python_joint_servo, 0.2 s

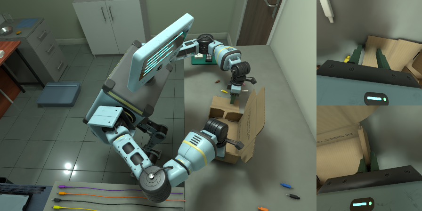R joints 139 41 -94 105 -93 85 63, 568 -180 53, 25 0 -97, 3 -100 0, 8. L joints 131 42 -89 92 -83 89 52, 577 214 18, 0 -9 -100, 2 -100 9, 42. Torso joints 249. Base. Camera 503 -645 927, -28 59 -76, 94 33 -9
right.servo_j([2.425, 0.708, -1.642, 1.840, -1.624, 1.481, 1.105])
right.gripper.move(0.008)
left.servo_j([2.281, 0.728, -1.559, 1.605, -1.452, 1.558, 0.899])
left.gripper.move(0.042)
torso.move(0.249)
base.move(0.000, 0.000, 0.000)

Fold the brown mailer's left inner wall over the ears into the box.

right.servo_j([2.423, 0.710, -1.640, 1.840, -1.622, 1.478, 1.106])
right.gripper.move(0.000)
left.servo_j([2.284, 0.755, -1.550, 1.662, -1.449, 1.559, 0.912])
